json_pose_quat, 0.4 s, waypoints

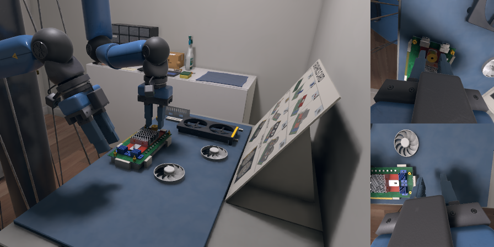R 399 -162 969, 46 8 -88, 17 -99 0, 34. L 389 83 919, 0 0 -100, 99 11 0, 29. Base. Camera 738 -577 1253, -32 86 -41, 93 37 6
{"right": {"position": [0.399, -0.162, 0.969], "rotation": [0.023, -0.967, -0.083, -0.240], "gripper": 0.034}, "left": {"position": [0.389, 0.083, 0.919], "rotation": [0.001, -0.667, -0.745, 0.002], "gripper": 0.029}, "base": [0.000, 0.000, 0.000]}

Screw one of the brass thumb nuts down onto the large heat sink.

{"left": {"position": [0.389, 0.083, 0.916], "rotation": [0.001, -0.607, -0.794, 0.003]}}
